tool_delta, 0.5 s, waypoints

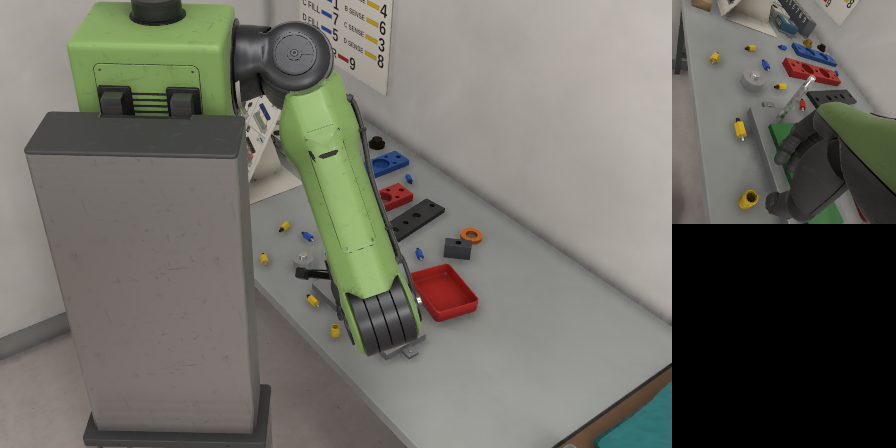R 35 1016 1090, -2 100 0, 12 0 99, 30, tips 14 24 124, 23 70 125, 6 69 125, -10 41 66. Base. Camera 1085, 1 60 80, 100 -2 0

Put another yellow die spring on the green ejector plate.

R509491507501497495501t500500500i500500500m500500500r500500500 B500500500
